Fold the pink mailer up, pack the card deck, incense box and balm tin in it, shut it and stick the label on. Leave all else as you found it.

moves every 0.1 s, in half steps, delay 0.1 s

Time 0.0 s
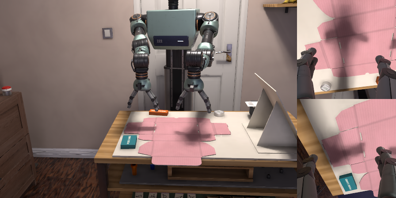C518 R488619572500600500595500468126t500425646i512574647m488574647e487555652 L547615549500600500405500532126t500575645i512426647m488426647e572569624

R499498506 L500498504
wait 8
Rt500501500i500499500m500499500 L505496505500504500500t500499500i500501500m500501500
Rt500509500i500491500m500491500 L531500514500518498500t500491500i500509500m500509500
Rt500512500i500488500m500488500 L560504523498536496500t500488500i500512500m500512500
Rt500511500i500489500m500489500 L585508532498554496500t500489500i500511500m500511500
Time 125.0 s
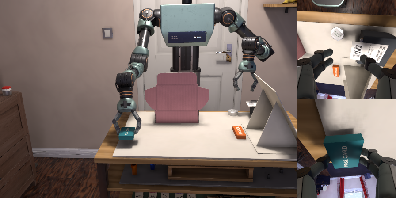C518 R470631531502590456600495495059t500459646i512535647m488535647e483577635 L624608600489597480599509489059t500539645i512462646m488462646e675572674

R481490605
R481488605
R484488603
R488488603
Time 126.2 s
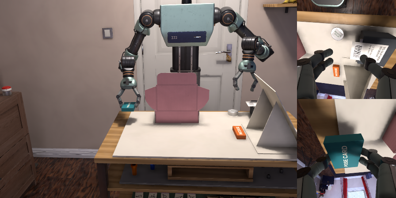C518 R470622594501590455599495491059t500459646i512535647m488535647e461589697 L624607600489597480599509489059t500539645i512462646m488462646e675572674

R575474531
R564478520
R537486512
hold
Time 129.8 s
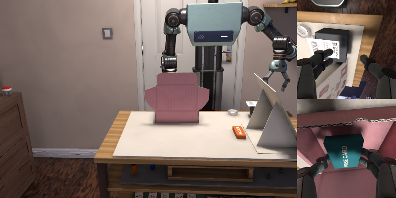C518 R527629597500590456599495490059t500459646i512535647m488535647e530596700 L663608596489597480599509489059t500539645i512462646m488462646e713572670

R500544504
R500530502
R500514502
hold
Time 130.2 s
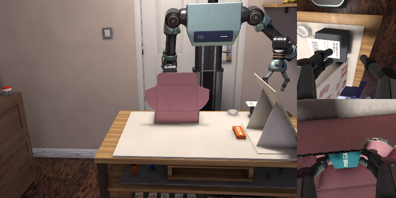C518 R527638597501590456599494490059t500459646i512535647m488535647e532596702 L663607596489597480599509489059t500539645i512462646m488462646e713572670

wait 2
Rt500506499i500496499m500496499
Rt500501500i500499500m500499500
Rt500498500i500502500m500502500
Rt500497500i500503500m500503500
Rt500496500i500504500m500504500
Rt500494500i500508500m500508500
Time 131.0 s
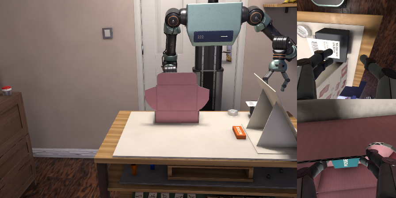C518 R527640597501590456599495490064t500456646i512537647m488538647e532596702 L663607596489597480599509489059t500539645i512462646m488462646e713572670

Rt500497500
Rt500500499
Rt500502500
Rt500501500
R498492502
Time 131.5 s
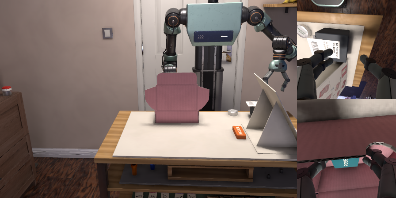C518 R527640597501590456599495490074t500454645i512544647m488545647e532596702 L663607596489597480599509489059t500539645i512462646m488462646e713572670

R498480502
R500458502
R500438502
R500422500
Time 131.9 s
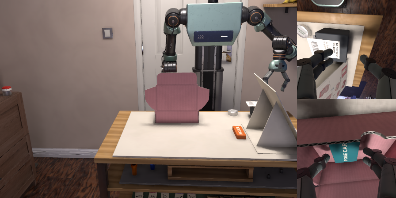C518 R527634598500590456599495490074t500454645i512544647m488545647e531596702 L663607596489597480599509489059t500539645i512462646m488462646e713572670

R500412500
R500432502
R500464502
hold
